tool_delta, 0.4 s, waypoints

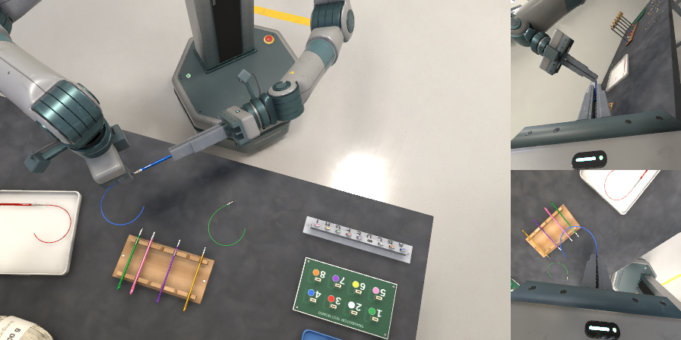R -262 758 274, 0 100 0, -47 0 88, 2. L -163 768 327, -88 0 -47, -31 74 59, 5. Camera 1775, 0 94 35, 100 0 0

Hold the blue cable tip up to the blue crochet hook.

R499500500500500500498 L500500502501499554495
